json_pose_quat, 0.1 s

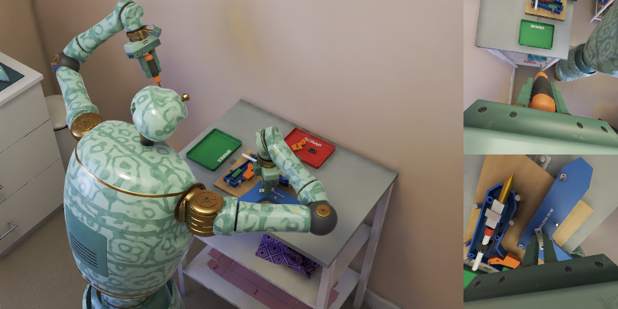R 444 -211 48, -1 0 -100, -63 -77 0, 11. L 448 293 256, 0 -43 -90, -100 0 0, 31. Base. Camera -623 -1019 1514, 53 48 -70, 67 -75 0
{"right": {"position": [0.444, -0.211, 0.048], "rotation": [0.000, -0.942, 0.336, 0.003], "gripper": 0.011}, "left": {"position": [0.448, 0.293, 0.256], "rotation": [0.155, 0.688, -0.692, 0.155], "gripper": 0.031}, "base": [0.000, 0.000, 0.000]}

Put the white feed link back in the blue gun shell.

{"right": {"position": [0.449, -0.203, 0.072], "gripper": 0.000}, "left": {"position": [0.448, 0.293, 0.257], "gripper": 0.000}}
